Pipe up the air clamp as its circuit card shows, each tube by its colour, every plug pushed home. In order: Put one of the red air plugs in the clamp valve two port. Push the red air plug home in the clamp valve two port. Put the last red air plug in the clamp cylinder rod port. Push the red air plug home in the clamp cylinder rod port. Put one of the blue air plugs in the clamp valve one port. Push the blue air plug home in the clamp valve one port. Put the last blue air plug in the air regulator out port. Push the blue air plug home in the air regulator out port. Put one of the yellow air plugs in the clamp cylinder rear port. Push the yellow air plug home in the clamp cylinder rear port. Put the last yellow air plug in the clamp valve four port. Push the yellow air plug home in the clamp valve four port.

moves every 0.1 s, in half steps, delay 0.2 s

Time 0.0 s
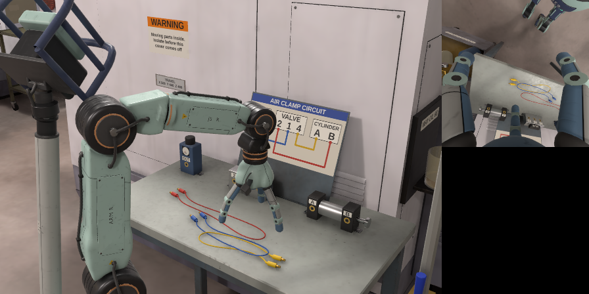C524 R520661515500600500431500572142t500418647i571541647m429541647e444584475

hold
B501501501
B504505502
B508511504
B511516506
B515521508
B518525510
B520528511
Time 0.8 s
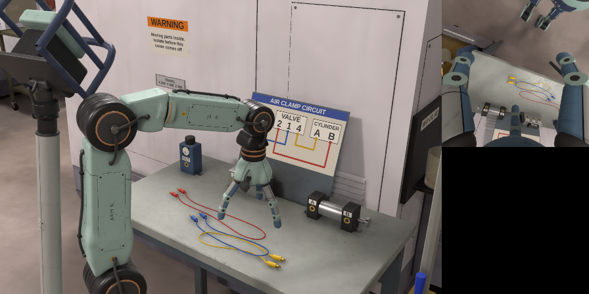C524 R519661523500600500430500571142t500418647i571541647m429541647e443584484

B522531512
B524533513
B525535514
B526536514
B526536514
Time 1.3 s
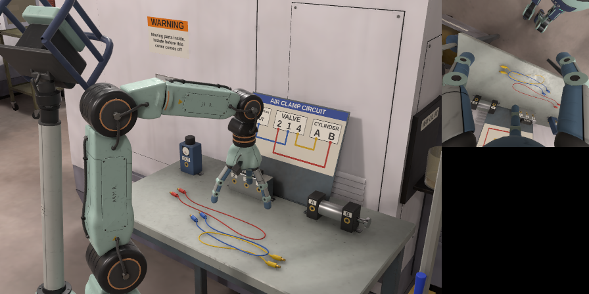C524 R513661547500600500427500568142t500418647i571541647m429541647e439584505

B525536514
B524534513
B523531512
B521528512
B518525510
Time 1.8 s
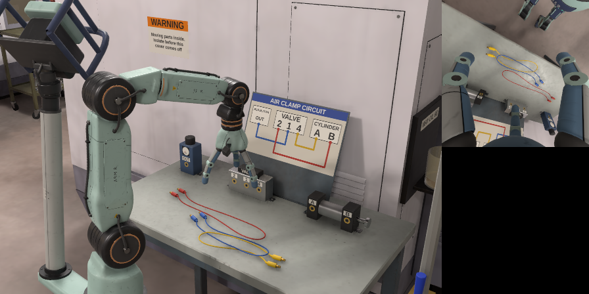C524 R505661577500600500423500564142t500418647i571541647m429541647e434584528

B515522508
B512517507
B508512505
B504506502
hold
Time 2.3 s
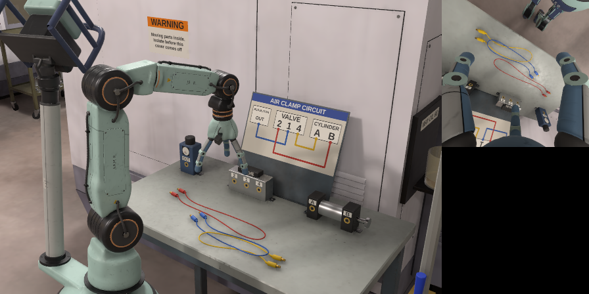C524 R500661592500600500421500561142t500418647i571541647m429541647e430584541

hold
hold
hold
hold
hold
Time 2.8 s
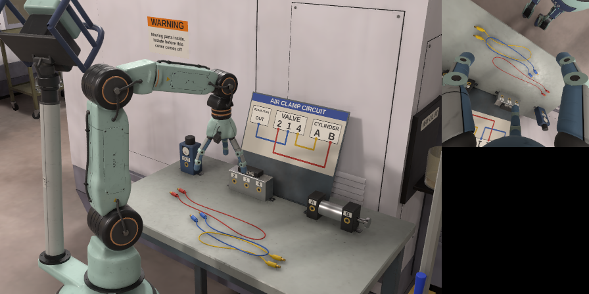C524 R500661592500600500421500561142t500418647i571541647m429541647e430584541

hold
R502512527503500503500t500509500i492495500m508495500
R504526559508500503500t500512500i490494500m510494500
R503540585510500504500t500511500i490495500m510495500
R499548601514500507500t500508499i491495499m509495499
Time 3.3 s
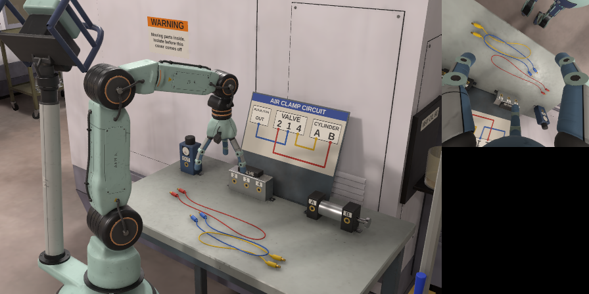C524 R500664600498600504421496561128t500428647i562536647m438536647e434584544

R494552605514502509500t500506500i491495500m509495500
R488554606514502509500t500505500i491494500m509494500
R481554604514502509500t500506500i490494500m510494500
R477554604514504509500t500507500i490494500m510494500
R471556600513506510500t500508500i490495500m510495500
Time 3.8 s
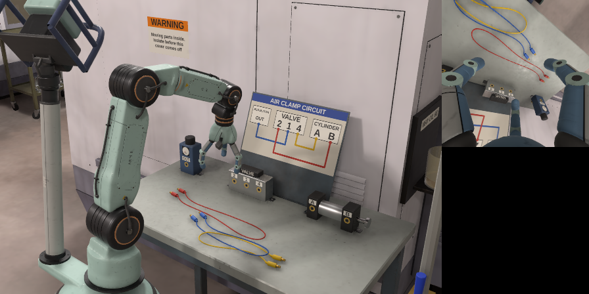C524 R498678627491599514423484561105t500436647i551529647m449529647e447589557

R466558598513506510500t500508500i490494500m510494500
R460560595511506511500t500508500i490494500m510494500
R457562592510506509500t500508500i490494500m510494500
R451562588508506510500t500509500i489494500m511494500
R448564585509506512500t500511500i489494500m511494500
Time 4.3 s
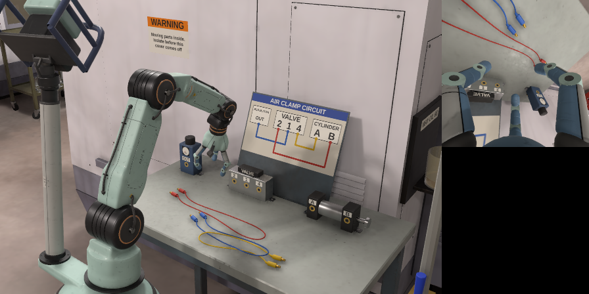C524 R488694653483596523428471563074t500448647i536521647m464521647e454597573

R443566583509508512500t500512500i489494500m511494500
R440566577506508510500t500512500i495497500m505497500
R435568575504510509500t500512500i495497500m505497500
R435568569504510509500t500513500
R442558553504508509500t500508497i487493495m513493495
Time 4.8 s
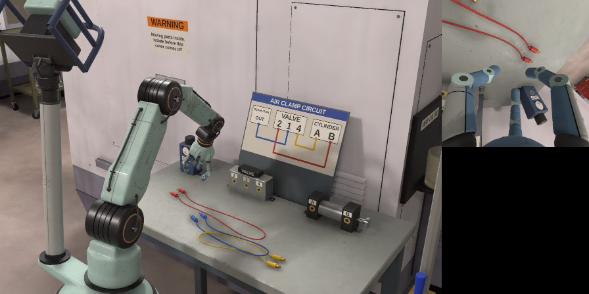C524 R469714678475592530437461567043t500467647i524514647m476514647e456608590

R458542536502506506500t500504500i499499500m501499500
R478522520t500502500
R492508507503500501500i505503502m495503502
hold
hold
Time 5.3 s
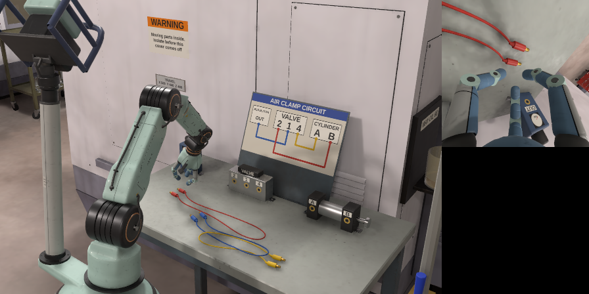C524 R462722685473591532441458569034t500474646i521512647m479512647e455614598

hold
hold
Rt500516500i501500500m499500500
Rt500526491
Rt500532481
Rt500532474
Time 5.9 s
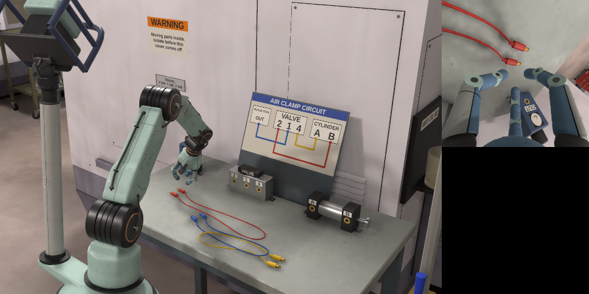C524 R462722685472591532441458569027t500487646i522513647m477513647e455614598

Rt500525475
Rt500519479
Rt500512485
Rt500506488
Rt500502492
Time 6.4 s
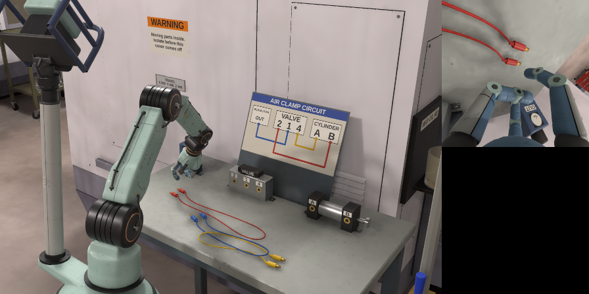C524 R462722685472591532441458569037t500527609i523513647m477513647e455614598

Rt500500494
Rt500499495
hold
R499502498
R499518498500496500500t500500499
R499536496500490500500
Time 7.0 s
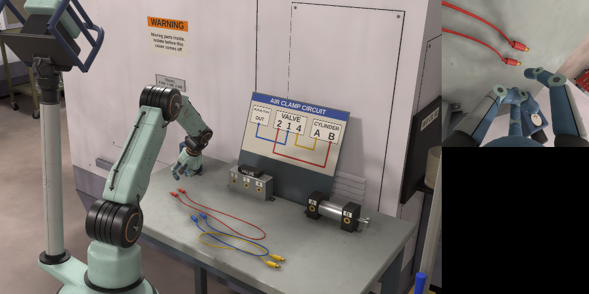C524 R462722685472591532441458569037t500527600i523513647m477513647e455614598

R497548497500488500500
R497552499500490500500t500500501
R500546500500494500500
R500536500t500501502
R499526498t500501502
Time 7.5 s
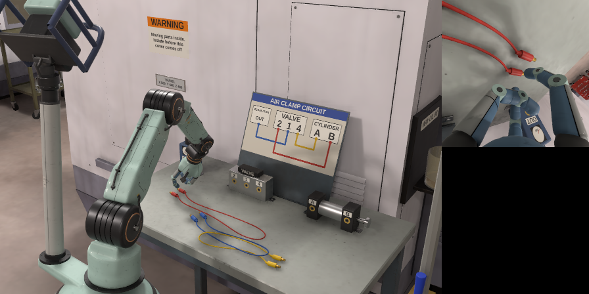C524 R461734684470591529435458563037t500528600i523513647m477513647e457620603

R499518498
R500508500
hold
hold
Rm499499500
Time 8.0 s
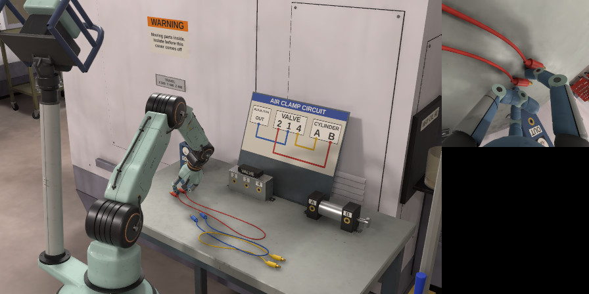C524 R461737683470591530435457563039t500529602i523514647m477514646e458622604

Ri500498500m499498500
R498500501
R498494501500498500500i500497500
R500494500i500500501m500500501
Ri500501500m501501500
R500498500
hold
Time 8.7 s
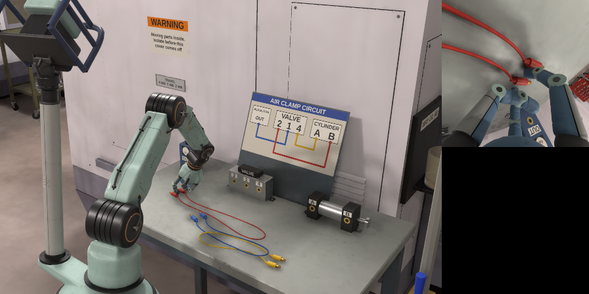C524 R461736683469590529435457562038t500529602i523513647m477513647e458622604

Ri491495500m508496500
Ri483491494m516491495
Ri481489491m519489491
Ri481489489m519489489
Ri481491487m519490487
Ri480494487m520493487
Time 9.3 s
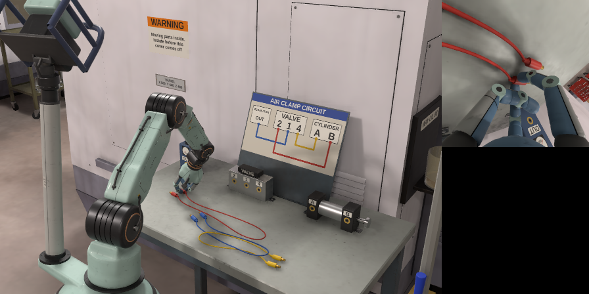C524 R461736684469590530435457562019t500529602i512503643m488503643e458622604

Rm521496487
Ri481498488
Rt500500499
hold
hold
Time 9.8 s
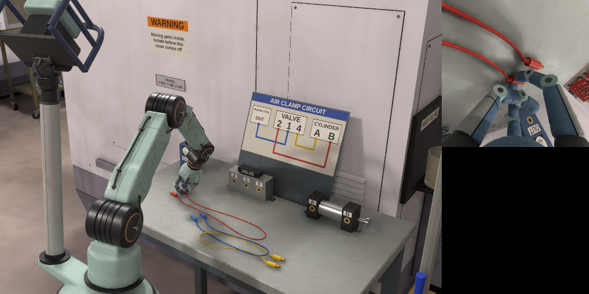C524 R461736684469590530435457562019t500529602i512501642m488501642e458622604

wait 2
R499480498498504501500
R503456497498512501500
R521434483500534500500
R541428469500558500500
R555448465500572500500
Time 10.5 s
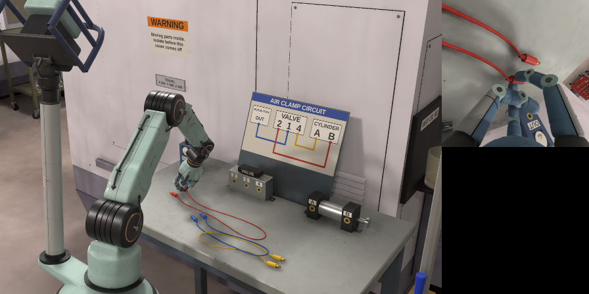C524 R462730683471591531440458568019t500529601i512501642m488501642e456615598

R558472468498576501500
R554490472497572499500
R549496476499568498500
R545498482500562500500
R540502486500554500500
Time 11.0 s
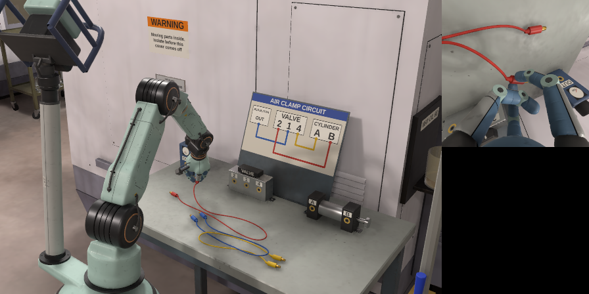C524 R479719674500591542501458591019t500529601i512501642m488501642e454605587

R539504491499548498500
R540506493497546499500
R541516501500546500500
R540526510500544500500
R536532525499536498500
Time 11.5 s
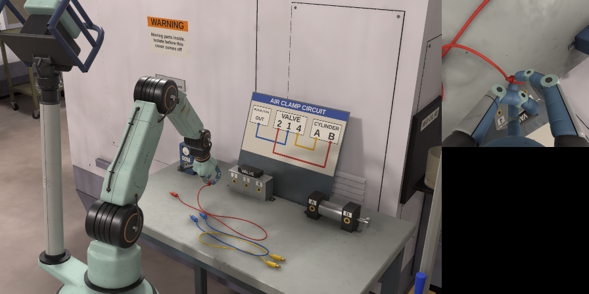C524 R489720672517591538538458583019t500529601i512501642m488501642e454606589

R530528538499526498500
R522518534500514500500
R516508524
R511502513
hold
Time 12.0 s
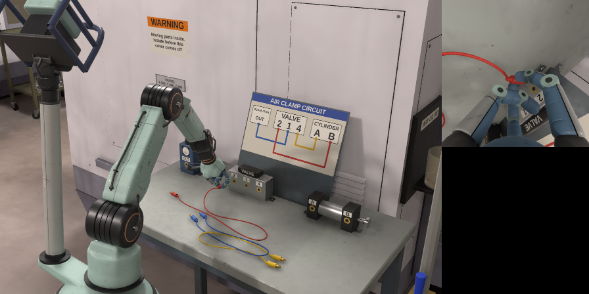C524 R497727679526591533556458571019t500529601i512501642m488501642e457614597

hold
R500500500
hold
hold
R510496498
R520494496
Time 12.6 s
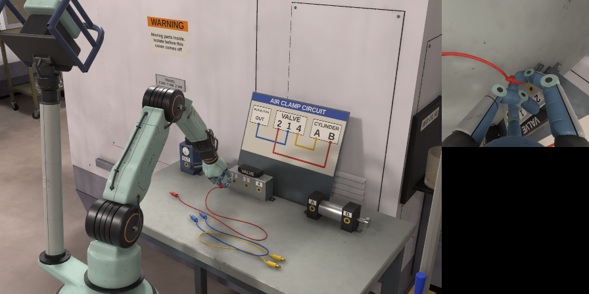C524 R499727680526591533556458571019t500528601i512501642m488501642e457614597

R523494497502500499500
R522494502
R517496506
R510498509
R506500510
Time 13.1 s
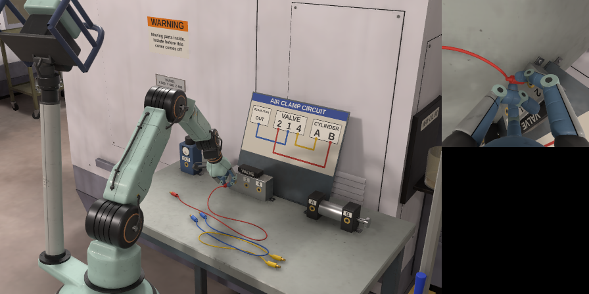C524 R504726680526590534556457571019t500529601i512501642m488501642e459615597

R509500512
R509500512
R509500512
R510500513
R511500513
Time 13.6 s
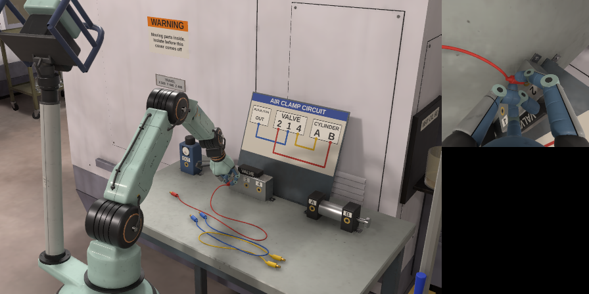C524 R506726683526591533556458571019t500528601i512500642m488501642e460617598

R509500512
R506500509
R501500504
R499500498
hold
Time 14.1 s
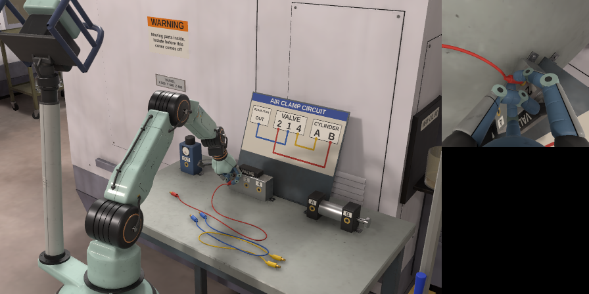C524 R507726685526591533556458571019t500529601i512498641m488498641e461619599

hold
hold
Rt500500501i500503498m501503499
Ri509506498m491506498
Rt500500499
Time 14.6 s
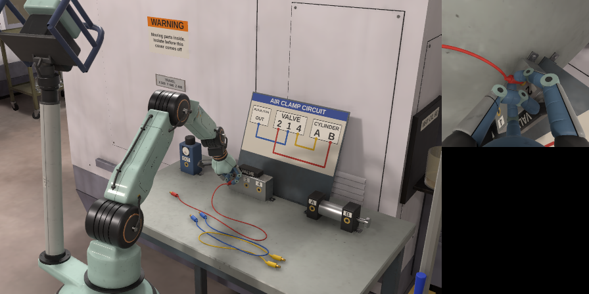C524 R507726684526590534556457571019t500528602i513500640m488499641e461618599

Ri509505498m491505498
Rt500499500i506506504m493507504
Rt500500501i499504505m500505505
Ri494503504m504503504
Rt500500501i495502504m504502504
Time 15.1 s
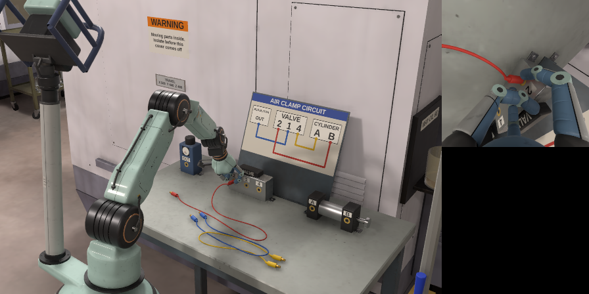C524 R507726684526590534556457571034t500528601i522508642m478508642e461618599

Ri498502504m502501503
hold
hold
hold
R494504491504502494500
R489506483509502490500
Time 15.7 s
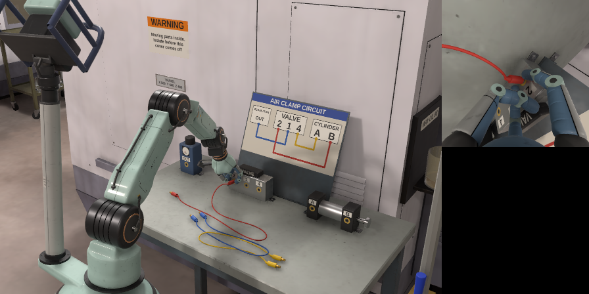C524 R507726684526590534556457571031t500528602i519510647m481510646e461618599

R486504480511500489500
R484504483512500491500
R487504490
R494502496504500499500
hold
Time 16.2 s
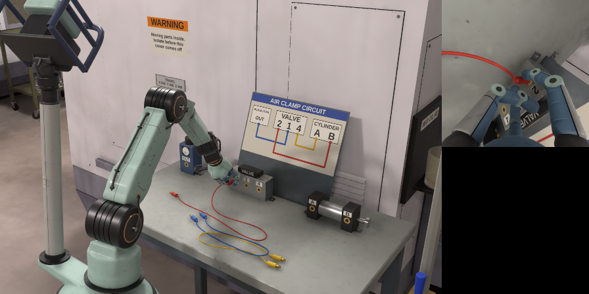C524 R504727680533585541553448567031t500528602i518510647m481510646e458614596

hold
R500500500
hold
Ri492495500m509496500
Ri481489489m519490490
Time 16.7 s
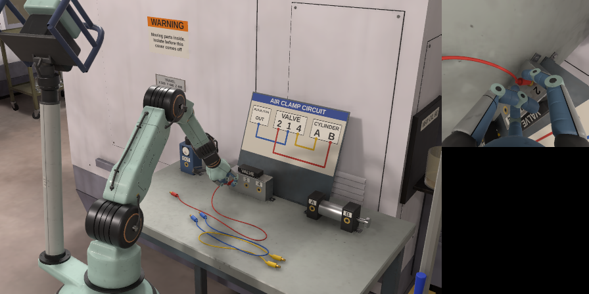C524 R504727680533585542553447566031t500528603i518510647m481510646e458614596

Ri481489489m519489489
Ri481490488m519490488
Ri481492486m519492486
Ri480494486m520494486
Ri481495487
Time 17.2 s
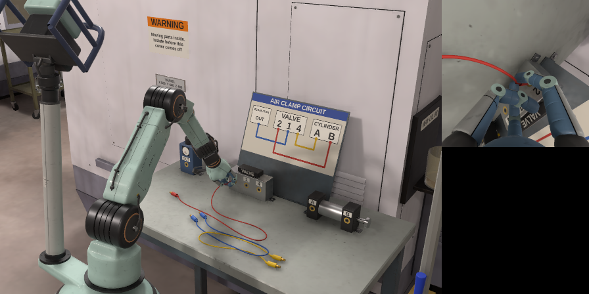C524 R504727681533585542553447566014t500528603i509502642m492501642e458614596

Rm519496487
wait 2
R503500501
R507500508
R513500516
R518502523
R521502526t500500498
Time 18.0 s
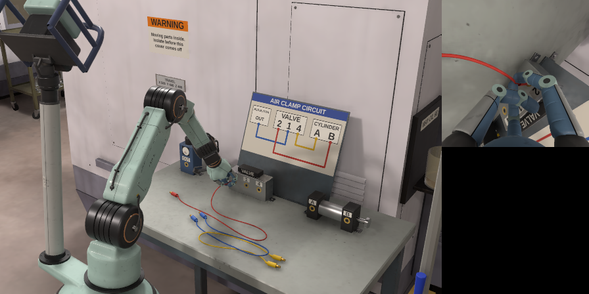C524 R505727682533585541553447566015t500528603i509497640m492497639e459615597

R522500528i482504492m518504492
R518498525t500500499i481505491m519505491
R516500524t500500501
Ri481509493
R511500517
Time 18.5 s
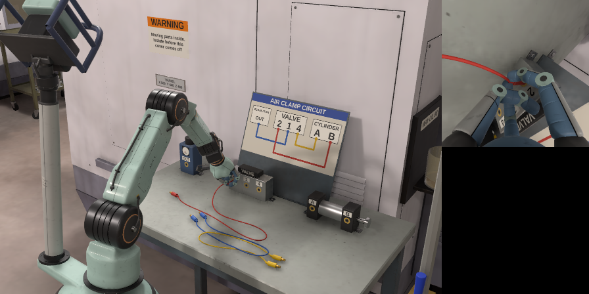C524 R508727685533585541553447566023t500528601i509487636m492488635e460618599

R504500509
R498502501
R493502492
R489502489
R490500491
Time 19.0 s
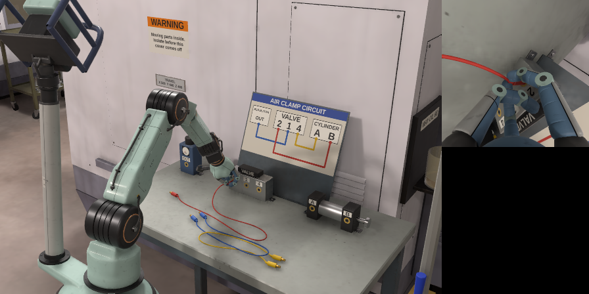C524 R507728684533585541553447566019t500528602i509490638m492491637e460616598

R493500494t500500499i480501489m519501489
Ri480499488m520499488
Ri480497487m520497487
Rt500500501
hold
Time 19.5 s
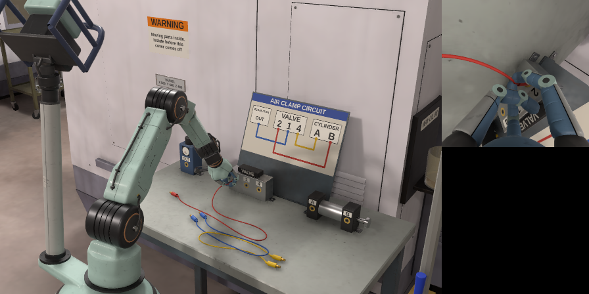C524 R506728682533585542553447566014t500528602i509498641m492498640e459615597

Ri502503500m497503501
Ri509505499m491505499
Ri509505499m491505499
Rt500500499i510505498m491505498
Ri514510504m486510504
Ri508510506m491510506
Ri503507506m496507506
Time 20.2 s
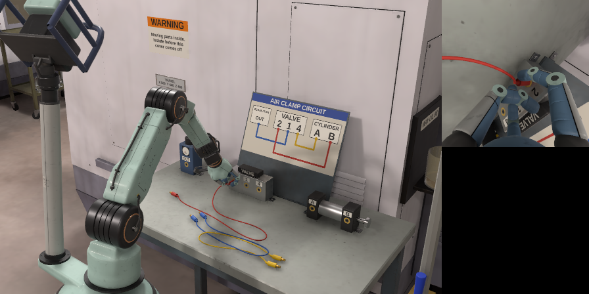C524 R505728682533585542553447566030t500528602i520505640m481505639e459615597

Ri499504503m500504504
Rt500500501i498501502
Ri499501501m501501502
hold
hold
R490474487i499500500
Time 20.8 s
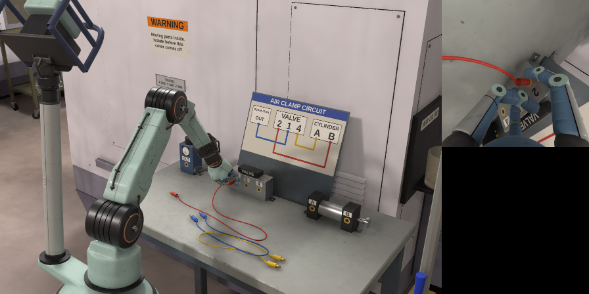C524 R505728682533585542553447566039t500528602i524513646m476513647e459615597

R478450472500498500500
R467446461498488501500
R463458461498478501500
R466472473498474501500
R466486485497474503500
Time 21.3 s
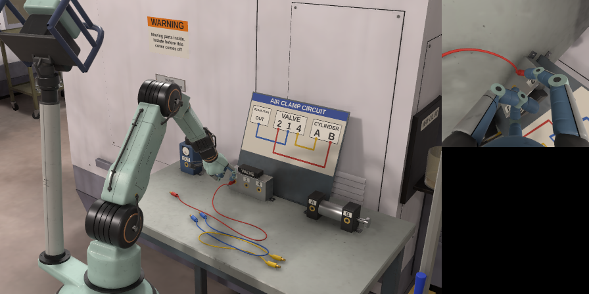C524 R498716674529585545545447572038t500528602i523513646m477513647e455605588

R465492494497474503500
R466496496496472501500
R467496498496470501500
R466496501496468501500
R460496503496462501500
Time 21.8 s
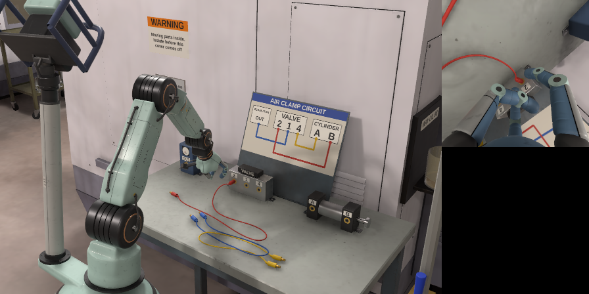C524 R490715672517586548528450582038t500528602i523513646m477513647e453602584

R455498505496452501500
R443498508496438501500
R430500513494426500500
R420506515493420498500
R415514514493420498500
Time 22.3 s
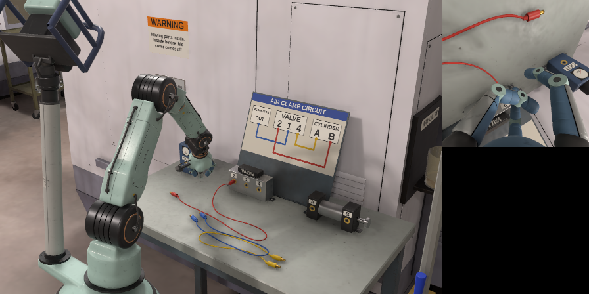C524 R472715674489589544477454586038t500528602i523513646m477513647e453602584

R425522511495434498500
R440528507497454499500
R460528501498476501500
R478520500498492501500
R491512499500498500500
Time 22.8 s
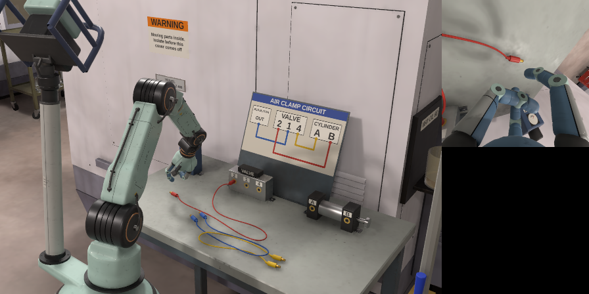C524 R456720676473591532441458569038t500528602i523513646m477513647e452608592

R497506499
hold
R500500500
hold
hold
R499518503500494500500
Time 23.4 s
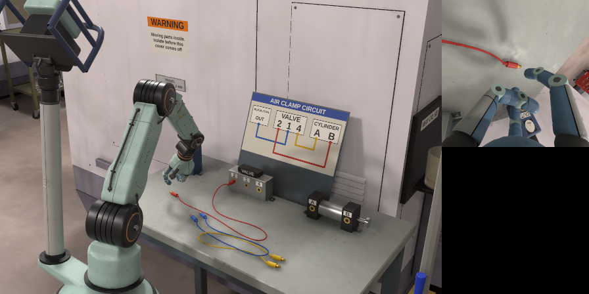C524 R454722676472591532441458569038t500528602i523513646m477513647e451608593

R500536504500490500500
R501546504500490500500
R501548504500490500500
R499544503
R498536501
